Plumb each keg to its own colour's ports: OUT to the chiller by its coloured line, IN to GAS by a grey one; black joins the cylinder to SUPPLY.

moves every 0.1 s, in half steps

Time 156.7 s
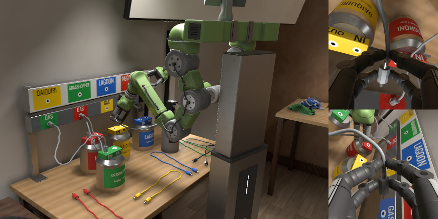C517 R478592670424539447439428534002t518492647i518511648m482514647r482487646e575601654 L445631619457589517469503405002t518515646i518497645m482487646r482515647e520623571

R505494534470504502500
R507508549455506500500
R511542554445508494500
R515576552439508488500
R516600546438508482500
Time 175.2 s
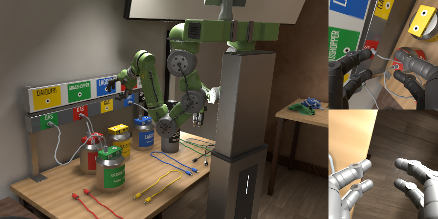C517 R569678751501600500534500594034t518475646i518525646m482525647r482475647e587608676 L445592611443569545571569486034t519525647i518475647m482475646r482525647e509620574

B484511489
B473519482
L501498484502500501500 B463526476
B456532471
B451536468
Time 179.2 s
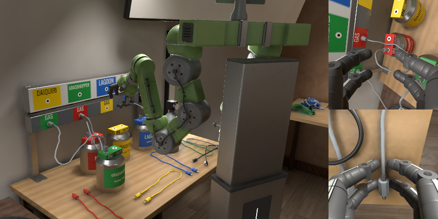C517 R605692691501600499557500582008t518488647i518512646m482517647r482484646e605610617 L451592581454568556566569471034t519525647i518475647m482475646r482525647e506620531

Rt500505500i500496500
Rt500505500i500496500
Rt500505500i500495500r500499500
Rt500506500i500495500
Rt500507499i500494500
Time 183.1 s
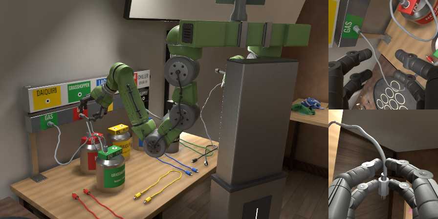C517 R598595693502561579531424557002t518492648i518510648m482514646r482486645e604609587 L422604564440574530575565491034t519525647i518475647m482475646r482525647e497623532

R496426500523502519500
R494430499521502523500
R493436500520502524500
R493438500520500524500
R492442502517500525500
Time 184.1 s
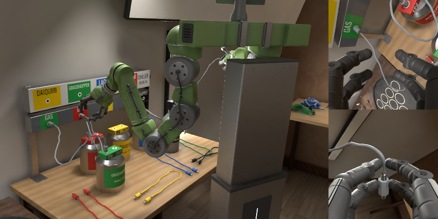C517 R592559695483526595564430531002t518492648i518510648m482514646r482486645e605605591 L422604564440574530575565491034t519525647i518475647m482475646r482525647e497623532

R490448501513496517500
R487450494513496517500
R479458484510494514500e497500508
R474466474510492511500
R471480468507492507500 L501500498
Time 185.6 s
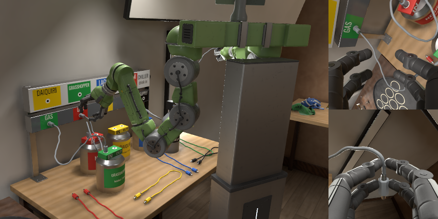C517 R582547688471512595572438530002t518492648i518510648m482514646r482486645e604606590 L422604564440574530575565491034t519525647i518475647m482475646r482525647e497624532

R503500499 L503498499
hold
hold
hold
R502498497
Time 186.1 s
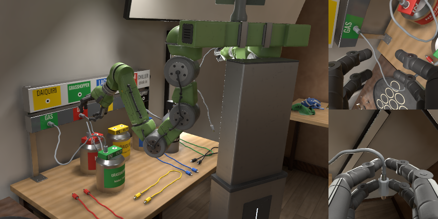C517 R583547688471512595572438530002t518492648i518510648m482514646r482486645e604606590 L422604564440574530575565491034t519525647i518475647m482475646r482525647e497624532

L502500497
hold
hold
hold
hold
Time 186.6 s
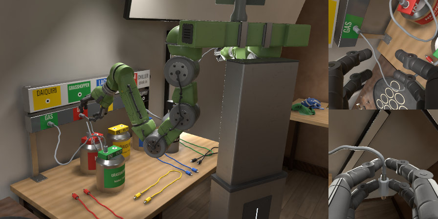C517 R583547688471512595572438530002t518492648i518510648m482514646r482486645e604606590 L422604564440574530575565491034t519525647i518475647m482475646r482525647e497624532

hold
hold
hold
hold
hold
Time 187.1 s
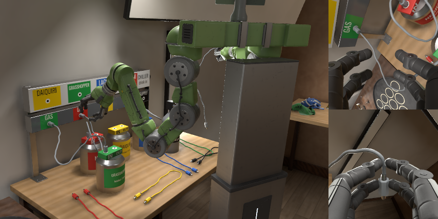C517 R583547688471512595572438530002t518492648i518510648m482514646r482486645e604606590 L422604564440574530575565491034t519525647i518475647m482475646r482525647e497624532

hold
hold
hold
hold
hold
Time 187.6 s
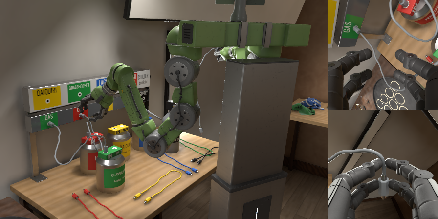C517 R583547688471512595572438530002t518492648i518510648m482514646r482486645e604606590 L422604564440574530575565491034t519525647i518475647m482475646r482525647e497624532

hold
hold
hold
R500498493501500498500
R499496487502498497500
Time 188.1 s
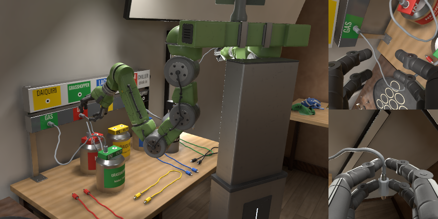C517 R582547687471512595572437530002t518492648i518510648m482514646r482486645e604606589 L422604564440574530575565491034t519525647i518475647m482475646r482525647e497624532

R493494477504496493500
R487494468506496490500
R482492461510494485500
R483488456511492483500
R481486455512492481500
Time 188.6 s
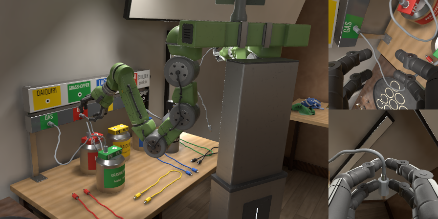C517 R578545679468509594563428529002t518492648i518510648m482514646r482486645e604607585 L422604564440574530575565491034t519525647i518475647m482475646r482525647e497624532

R483486456513492480500
R480486457513492480500
R480486457513490480500
R477486457514490478500
R476486459514490478500
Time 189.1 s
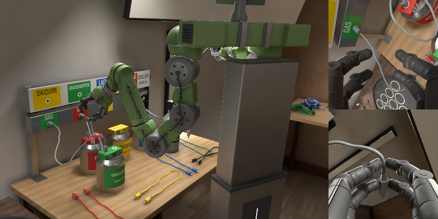C517 R573542669462505592547415524002t518492648i518511648m482514646r482486645e603609581 L422604564440574530575565491034t519525647i518475647m482475646r482525647e497624532

R473486460512488477500
R470486462513488475500
R466486464515486476500
R462486467515484476500
R461484468515484476500e489496514
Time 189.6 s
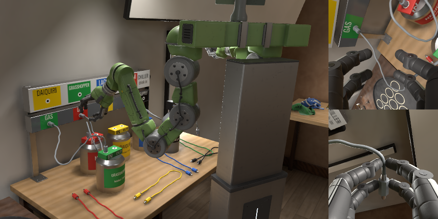C517 R563538658452502588522404515002t518492648i518511648m482514646r482486645e602609580 L422604564440574530575565491034t519525647i518475647m482475646r482525647e497624532

R459482467515484476500
R456480468518482476500
R455480470518482476500
R454480469518482476500
R452478467519480477500
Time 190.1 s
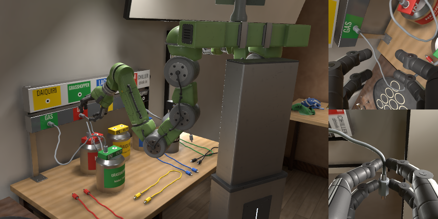C517 R551533650439502580498400501002t518492648i518511648m482514646r482486645e597606584 L422604564440574530575565491034t519525647i518475647m482475646r482525647e497624532

R449478468521480478500
R446478469522480476500
R442478468522478476500
R441478470522478476500e465480523
R438478471524478477500
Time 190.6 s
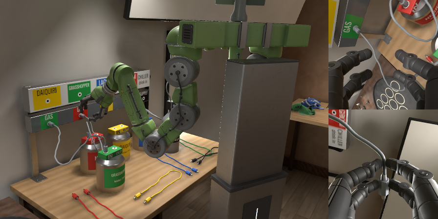C517 R535527642426502567478405478002t518492648i518511648m482514646r482486645e590602589 L422604564440574530575565491034t519525647i518475647m482475646r482525647e497624532

R435478471524478477500
R433478472525478475500
R433478472527480477500
R431478471525478478500
R430480473525478478500
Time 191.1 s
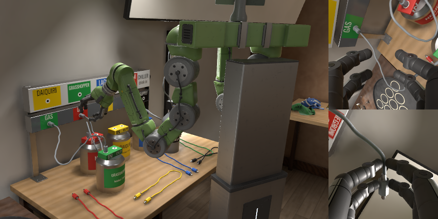C517 R515522634415506552465419452002t518492648i518511648m482514646r482486645e579594592 L422604564440574530575565491034t519525647i518475647m482475646r482525647e497624532

R427482473525478478500
R428482471525478478500
R428482469528478478500
R426482468528478478500e447462505 L503498499
R427484466528478478500e446462506
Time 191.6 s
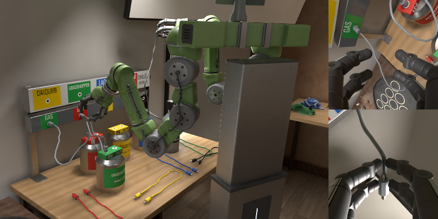C517 R494518626408514537462443427002t518492648i518511648m482514646r482486645e566584594 L422604564440574530575565491034t519525647i518475647m482475646r482525647e497624532

R427484466528478478500e450460501
R426486463527476479500
R434488463526478481500
R461494476516486489500
hold
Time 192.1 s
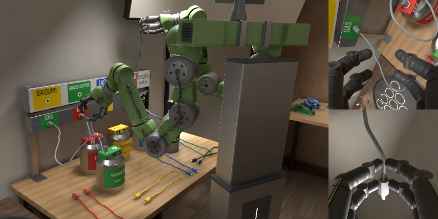C517 R476515617406524524469468411002t518492648i518511648m482514646r482486645e555574593 L422604564440574530575565491034t519525647i518475647m482475646r482525647e498623532

R506498499502500501500
hold
hold
hold
hold
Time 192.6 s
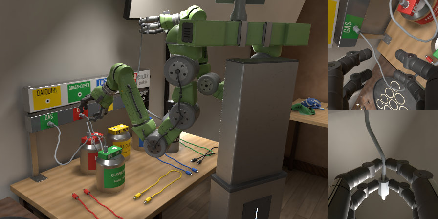C517 R476515617406523524469468410002t518492648i518511648m482514646r482486645e555574593 L422604564440574530575565491034t519525647i518475647m482475646r482525647e498623532

R471496482511490490500
R441494466523480482500
R428496457528474478500
R427502454530474479500
R433516453534472476500
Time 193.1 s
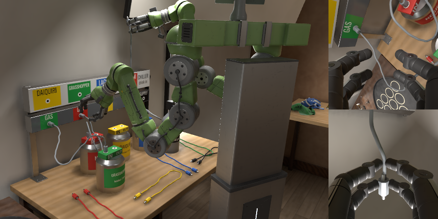C517 R461515609407534514482490402002t518492648i518511648m482514646r482486645e547565590 L422604564440574530575565491034t519525647i518475647m482475646r482525647e498623532

R443532452538468474500
R470552458544470475500
R499568468549472479500
R522578476552472481500
R536584480552474481500
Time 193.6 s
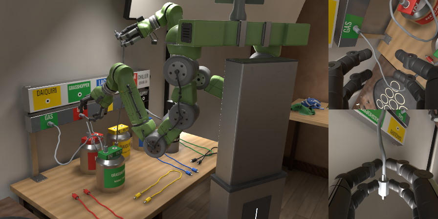C517 R455531599414550507510532406002t518492648i518511648m482514646r482486645e544568585 L422604564440574530575565491034t519525647i518475647m482475646r482525647e498623532

R546590484552474481500
R550592489553474479500
R555590492550476480500
R560584495547478482500e534570484
R564572500540482485500
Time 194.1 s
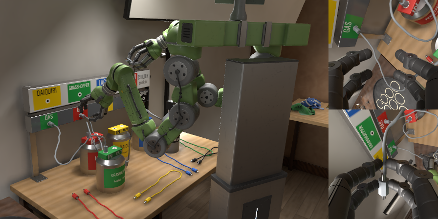C517 R468555597420559514537567435003t518492648i518511648m482514646r482486645e553586580 L422604564440574530575565491034t519525647i518475647m482475646r482525647e497624532

R565562505536486487500
R567552506534488488500
R566548508531490489500
R565544510528490489500
R566544511526492488500
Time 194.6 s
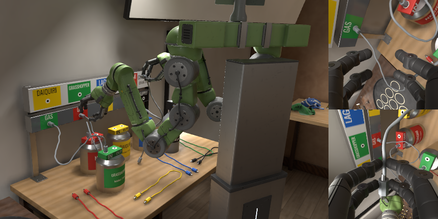C517 R485569599424561523551578463003t518492648i518511648m482514646r482486645e565601577 L422604564440574530575565491034t519525647i518475647m482475646r482525647e497624532

R568548512526492485500
R571552514527494484500
R576558517527494479500
R583568519527494477500
R584574520524492473500
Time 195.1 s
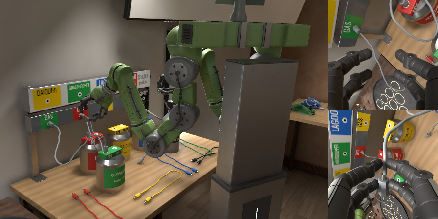C517 R504585603432565534565575487003t518492648i518511648m482514646r482486645e581612574 L422604564440574530575565491034t519525647i518475647m482475646r482525647e497624532

R584578520524494470500
R583580519521494466500
R581582518518496464500e563532485 Le500498500
R578584518514496462500
R571588519513494461500
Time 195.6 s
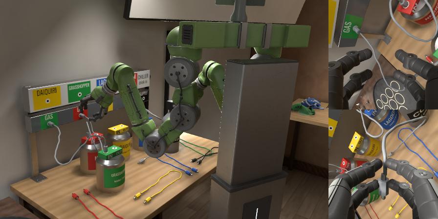C517 R526607609451576543585553504002t518492648i518511648m482514646r482486645e600622570 L422604564440574530575565491034t519525647i518475647m482475646r482525647e497624532

R559596516510490457500
R547602511507488455500
R539606506503486454500
R533606504500486455500
R524598503498490461500
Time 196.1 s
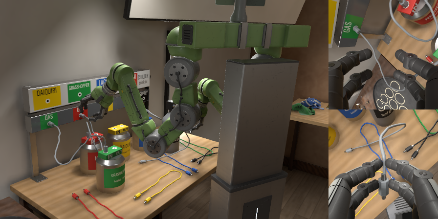C517 R538631612476587544597519516002t518492648i518511648m482514646r482486645e610626567 L422604564440574530575565491034t519525647i518475647m482475646r482525647e497624532

R517584503497494467500
R511560502497496479500
R506536501497498489500
R503516499499500494500
R503504499
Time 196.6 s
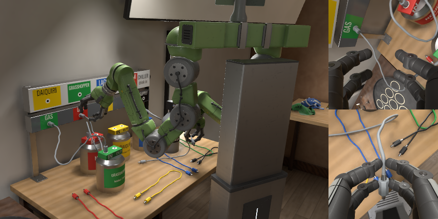C517 R541649613495591541598497520002t518492648i518511648m482514646r482486645e610627567 L422604564440574530575565491034t519525647i518475647m482475646r482525647e497624532

hold
hold
R501498498
hold
hold
L503498499
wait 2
L505504510498504499500
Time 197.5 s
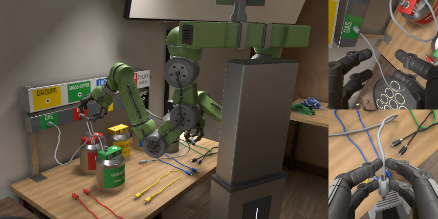C517 R541649613495591541598497520002t518492648i518511648m482514646r482486645e610627567 L422604564440574530575565491034t519525647i518475647m482475646r482525647e497624532

L508510524497510498500
L516518546493518496500
L525528565492524495500
L534540581489530491500
L542550588486534489500
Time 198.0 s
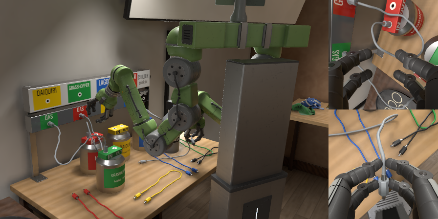C517 R541649613495591541598497520002t518492648i518511648m482514646r482486645e610627567 L428612581451580535575559471034t519525647i518475647m482475646r482525647e498624535

L550556586484534488500
L557560578484534488500
L562566567484534488500
L564572559484532488500
L566578553482530487500
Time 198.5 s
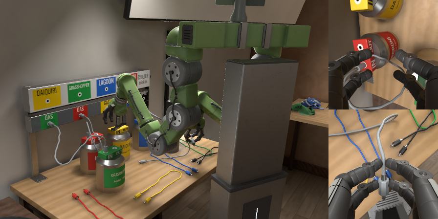C517 R541649613495591541598497520002t518492648i518511648m482514646r482486645e610627567 L444631600472590533567543440034t519525647i518475647m482475646r482525647e502625539

L566582546478530486500
L565584539478528486500
L567588533478528486500
L568590526475528487500
L568590519474528489500
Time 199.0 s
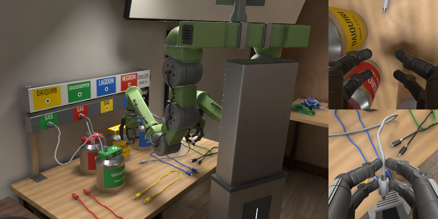C517 R541649613495591541598497520002t518492648i518511648m482514646r482486645e610627567 L460652609488598519554522419034t519525647i518475647m482475646r482525647e506627541

L568590516476526490500
L568590519478524491500
L561586534482520491500
L552578549487514494500
L540556565495508497500
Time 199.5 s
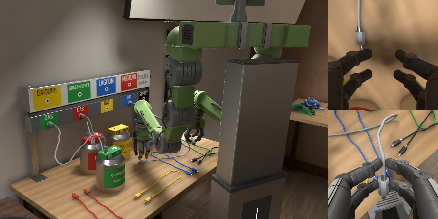C517 R541649613494591541598497520002t518492648i518510648m482514646r482486645e610627567 L477676617498600500538501407034t519525647i518475647m482475646r482525647e508628547

L531534571
L522514556
L514504535
L507498516
hold
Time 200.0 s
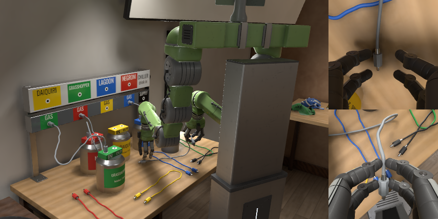C517 R542649613494591541598497520002t518492648i518510648m482514646r482486645e611627567 L482682629499600500537500407034t519525647i518475647m482475646r482525647e507626556

hold
hold
hold
hold
L498498499
R500500500
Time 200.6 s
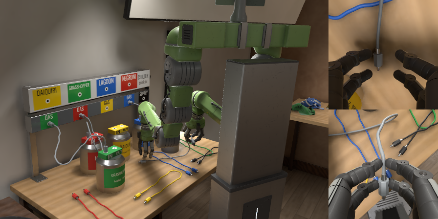C517 R541649613494591541598497520002t518492648i518510648m482514646r482486645e611627567 L482682629499600500537500407034t519525647i518475647m482475646r482525647e507626556

L498498499
hold
hold
hold
L509516513500496500500t500499500i500502500m500501500r500499500
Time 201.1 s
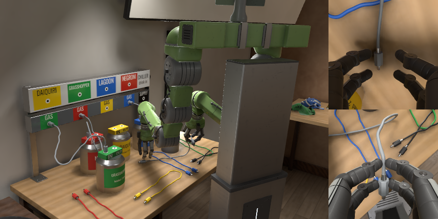C517 R541649613494591541598497520002t518492648i518510648m482514646r482486645e610627567 L482682629499600500537501407034t519525647i518475647m482475646r482525647e507626556

L513534525498492499500t500495499i500508498m500507499r500492498
L510540518t500498500i500503500m500502500r500497500
L504538505t500497499i500505499m500504499r500495499
L501530498502500501500t500491497i500512496m500512496r500488496
L501520498t500500501i500498500m500500501r500501500
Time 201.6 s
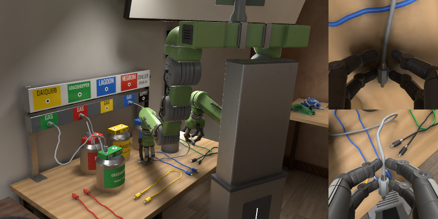C517 R541649613494591541598497520002t518492648i518510648m482514646r482486645e610627567 L483691633499600499540499408020t519519645i518484645m482482645r482517645e507625560

L501510498
Lm500494503r500507503
Li500497501m500497500r500503501
Lt500498500i500501500m500502500r500498500
Lt500495500i500504500m500505500r500495500
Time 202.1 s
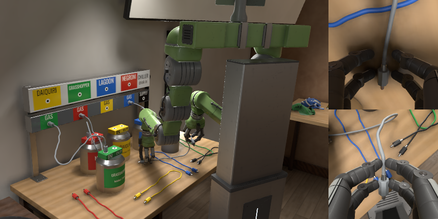C517 R541649613494591541598497520002t518492648i518510648m482514646r482486645e610627567 L483692633499600499540500408024t519519647i518479646m482480646r482520646e507625560

Lm500505500
Lt500495500i500504500m500505500r500495500
Lt500495500i500504500m500505500r500495500
L499502497t500495500i500504501m500501500r500498500
Lt500495500i500504501r500500499
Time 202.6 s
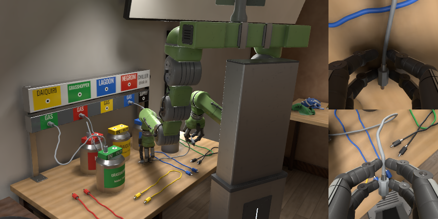C517 R541649613494591541598497520002t518492648i518510648m482514646r482486645e610627567 L483692633499600500540500408011t519512647i518485647m482484647r482516647e507625560

Lt500495500i500504500m500499500
Lt500495500i500505500
Lt500495500i500505500
Lt500495500i500505500r500501501
Lt500494499i500506499
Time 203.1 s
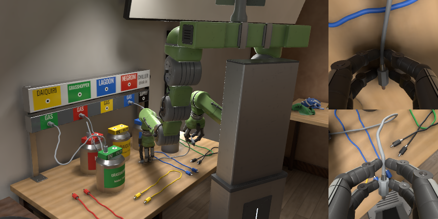C517 R541649613494591541598497520002t518492648i518510648m482514646r482486645e610627567 L483692633499600500540500408004t519507648i518488648m482483647r482517647e507625560

Lt500492499i500508499
Lt500496498i500504498m500502499r500498499
Lt500490495i500514494m500511496r500489496
Lt500484491i500523489m500520492r500480492
Lt500480490i500528486m500524489r500476490
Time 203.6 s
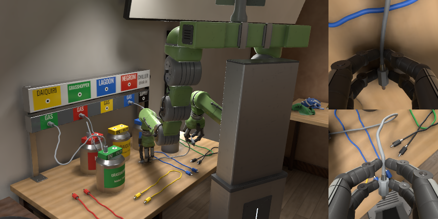C517 R541649613494591541598497520002t518492648i518510648m482514646r482486645e610627567 L483692633499600500540500408003t519507648i518488648m482486646r482515646e506625560

Lt500480490
Lr500478490
hold
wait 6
R495500497497504505500 L498500492
R489500498494512510500 L493492484
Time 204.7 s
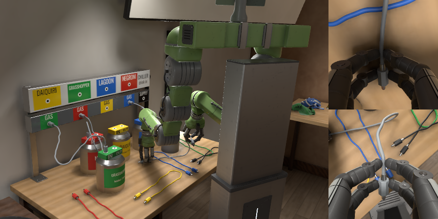C517 R541649613493592539598500518002t518492648i518510648m482514646r482486645e610627567 L483692632499600500540500408003t519506648i518488648m482486646r482514646e507625559

R482498498490522520500 L489480472
R473496497485530528500 L484468462499500502500
R467494496478540536500 L481460451
R462494497474544538500 L478456444
R458490499473546540500 L475452446502500501500
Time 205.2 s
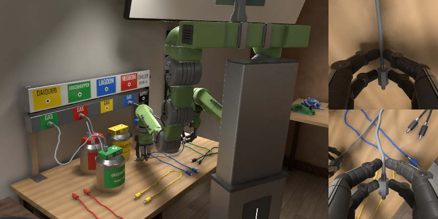C517 R532649612478594527594528482002t518492648i518510648m482514646r482486645e608627568 L478682621498600500540501408003t519506648i518488648m482486646r482514646e507628551

R457486501471548539500 L469450455503498502500
R458484502469548537500 L465444466507496504500
R460482503468546536500 L462440474512496507500
R459478505466544535500 L461438480514494509500
R458476507464546534500 L461438483514494509500
